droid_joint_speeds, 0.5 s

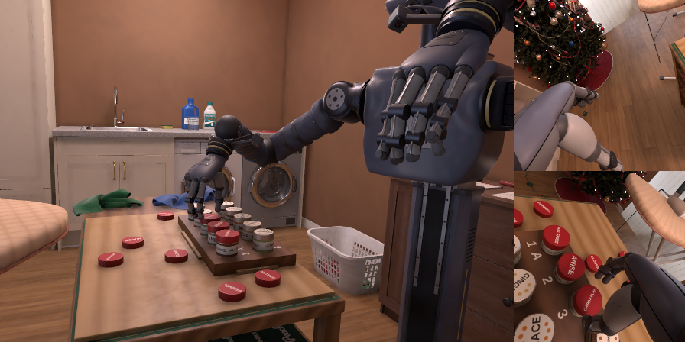R joints 9 57 -7 121 57 -72 14, 473 -308 95, 0 4 -100, 95 31 1, 60, tips 15 9 124, 24 83 125, 6 84 125, -10 41 61, -22 40 56. L joints 87 53 -62 112 66 -93 53, 544 225 302, 0 0 -100, -100 0 0, 96, tips 15 12 123, 21 -106 124, 4 -106 125, -13 -107 122, -28 -104 102. Torso joints 632. Base. Camera 956 428 334, -64 -75 -16, -76 65 4

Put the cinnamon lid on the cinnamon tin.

[0.68, -0.32, -0.40, -0.59, -0.20, -0.14, -0.11, 0.39, 0.000, 0.002, 0.000, 0.000, 0.000, 0.000, 0.000, 0.000, 0.000, 0.000, -0.001, 0.007, 0.001, -0.002, 0.004, 0.00, 0.00, 0.00, 0.00, 0.00, 0.00, 0.00, 0.00, 0.000, 0.000, 0.000, 0.000, 0.000, 0.000, 0.000, 0.000, 0.000, 0.000, 0.000, 0.000, 0.000, 0.000, 0.000, 0.000, 0.000, 0.000, 0.000]
